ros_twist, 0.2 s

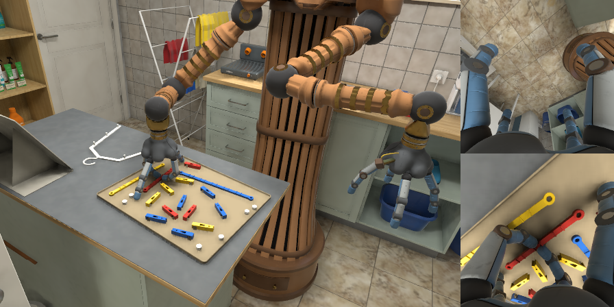R 578 -385 4, 0 0 -100, 11 99 0, 7, tips 0 -13 161, 138 0 164, 1 13 161, -138 0 164. L 579 376 150, 0 0 -100, 0 -100 0, 195, tips 0 110 179, 110 0 179, 0 -110 179, -110 0 179. Base. Camera 1440 141 704, -83 -25 -50, -32 94 6

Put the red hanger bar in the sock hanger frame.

right_twist: {linear: {x: 0.000, y: 0.000, z: 0.000}, angular: {x: 0.00, y: 0.00, z: 0.00}}
right_gripper: {position: 0.000}
right_thumb: {thumb_x: 0.000, thumb_y: 0.000, thumb_z: 0.000}
right_index: {index_x: -0.006, index_y: 0.000, index_z: 0.005}
right_middle: {middle_x: 0.000, middle_y: 0.000, middle_z: 0.000}
right_ring: {ring_x: 0.009, ring_y: 0.000, ring_z: 0.003}
left_twist: {linear: {x: 0.000, y: 0.000, z: 0.000}, angular: {x: 0.00, y: 0.00, z: 0.00}}
left_gripper: {position: 0.195}
left_thumb: {thumb_x: 0.000, thumb_y: 0.000, thumb_z: 0.000}
left_index: {index_x: 0.000, index_y: 0.000, index_z: 0.000}
left_middle: {middle_x: 0.000, middle_y: 0.000, middle_z: 0.000}
left_ring: {ring_x: 0.000, ring_y: 0.000, ring_z: 0.000}
cmd_vel: {linear: {x: 0.000, y: 0.000}, angular: {z: 0.00}}
